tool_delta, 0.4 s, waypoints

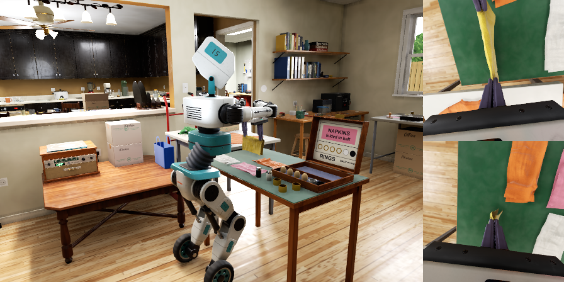R 358 442 2071, 10 99 6, -85 12 -51, 2. L 261 442 2233, 11 99 6, -85 12 -51, 2. Base. Camera 578, 0 21 98, 100 2 0

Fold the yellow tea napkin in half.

R501518521507500500501 L500519521506500500501
